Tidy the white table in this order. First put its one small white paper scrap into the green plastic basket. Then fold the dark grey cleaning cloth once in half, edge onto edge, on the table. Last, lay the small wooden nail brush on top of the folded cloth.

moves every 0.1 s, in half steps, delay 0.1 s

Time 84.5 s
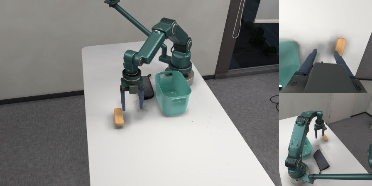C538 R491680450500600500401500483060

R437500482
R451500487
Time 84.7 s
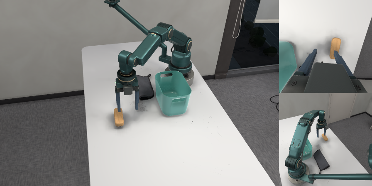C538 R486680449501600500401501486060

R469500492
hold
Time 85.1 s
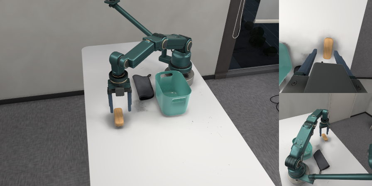C538 R480680448501600500401501487060

hold
hold
R494512498
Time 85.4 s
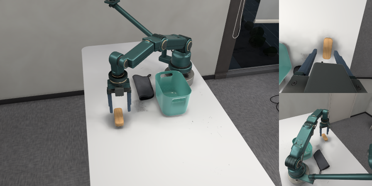C538 R479680447500600500401500487060

R490528499
R488546499500498500500
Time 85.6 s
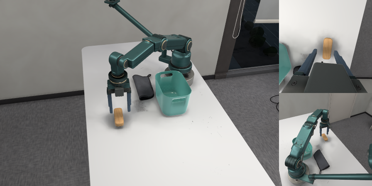C538 R479680447500600500401500487060

R488558499
R492556500
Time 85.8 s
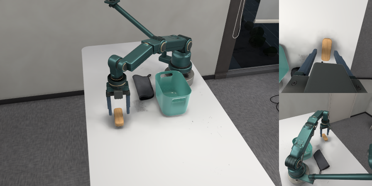C538 R478684447500600500401500487060

R496546500
R498528500
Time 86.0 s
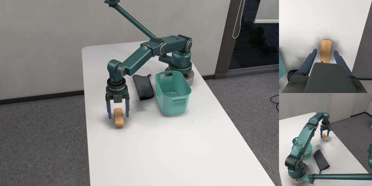C538 R477688447500600500401500486060

hold
hold
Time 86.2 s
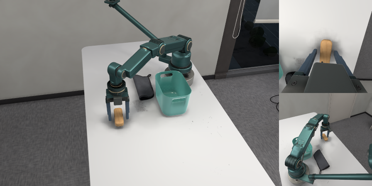C538 R477691447500600500401500486060

R500502500500500500460
R500502500500500500460
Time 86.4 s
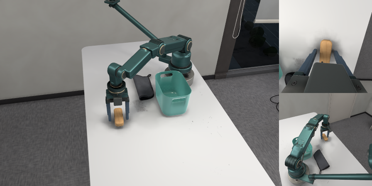C538 R477691447500600500401500486059

R500500500500500500460
R500500500500500500490
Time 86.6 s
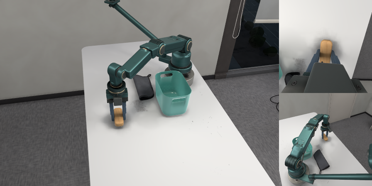C538 R477691447500600500401500486035

R500500500500500500490
R500500500500500500490
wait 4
R502480506
R507458514
R514440533500498500500
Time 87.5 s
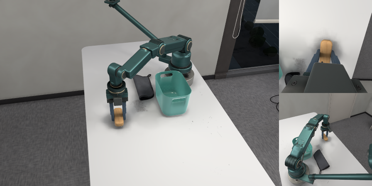C538 R477691447500600500401500486035

R523432553
R532440570500496500500
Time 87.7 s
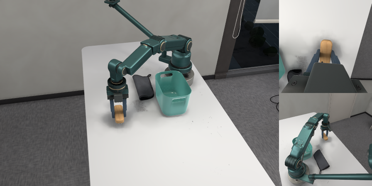C538 R478687449500600500401500486035

R541456588500496500500
R548476599
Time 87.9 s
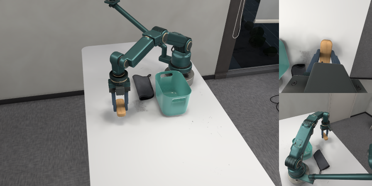C538 R480681453500600500401500485035

R553488615502496500500
R559496627502496498500
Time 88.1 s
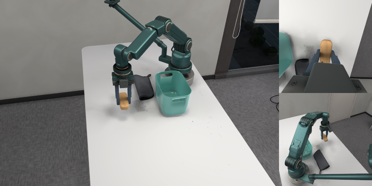C538 R483679460500600499401499484035

R562498637502494498500
R564498641502494498500
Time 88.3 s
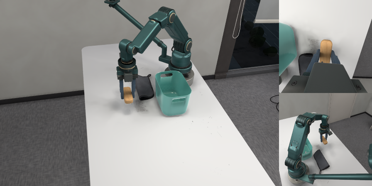C538 R486678467499600499401499484035

R564502641502494500500
R564506639502494500500
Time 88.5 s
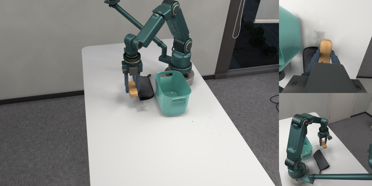C538 R492678480500600499402499482035

R557528621
R548554597504496498500
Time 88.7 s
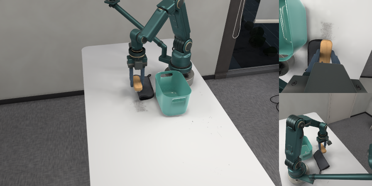C538 R497678490499600499402499480035

R532566564
R518564537
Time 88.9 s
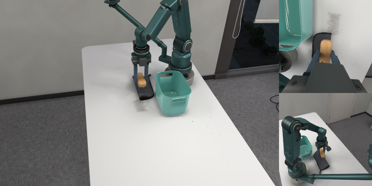C538 R501681499499600499402499480035

R509544518
hold
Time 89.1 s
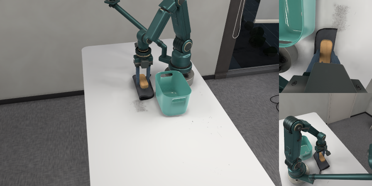C538 R503686503500600500402500479035

R502510502
hold
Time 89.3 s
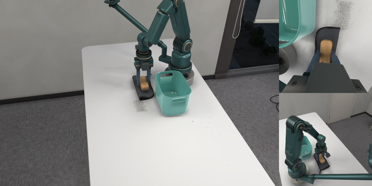C538 R503689503500600500402500479035

hold
hold
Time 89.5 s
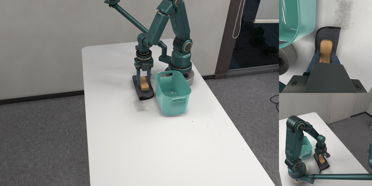C538 R504689503500600500402500479035

R500500500500500500519
hold
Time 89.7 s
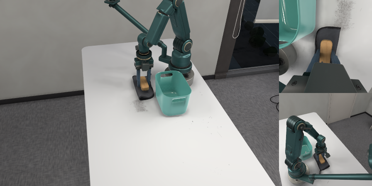C538 R504690503500600500402500479035

hold
hold
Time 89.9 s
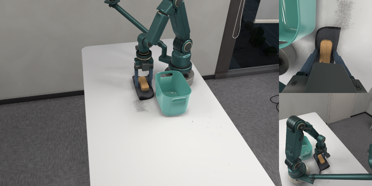C538 R504690503500600500402500479054

R498494500
R498480500
R498456500500500500508
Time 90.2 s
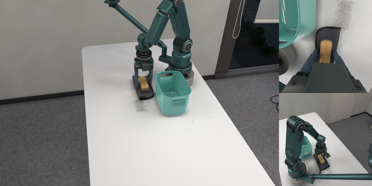C538 R504689503500600500402500479054

R500426500
R502404500500500500518
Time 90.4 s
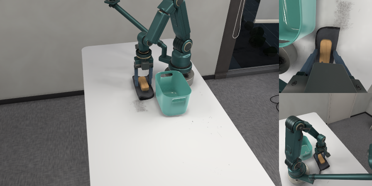C538 R503687503500600500402500479059

R502394500
R502396500500500500503
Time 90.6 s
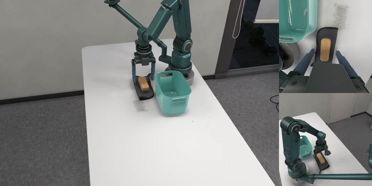C538 R503682503500600500402500479076

R500410500
R500432500
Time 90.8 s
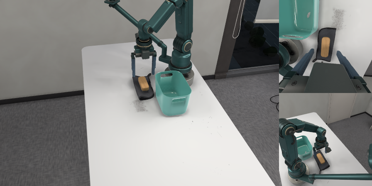C538 R503672503500600500402500479080

R500458500
hold
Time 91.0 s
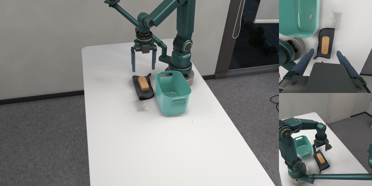C538 R503666503500600500402500479080

hold
hold
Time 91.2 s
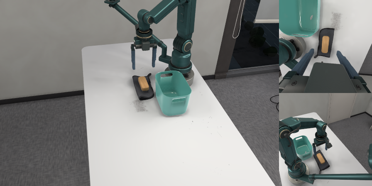C538 R503664503500600500402500479080

hold
hold
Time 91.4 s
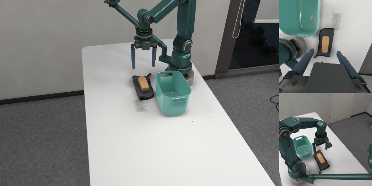C538 R503663503500600500402500479080

hold
hold
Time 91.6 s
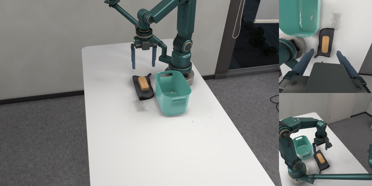C538 R503663503500600500402500479080

hold
hold
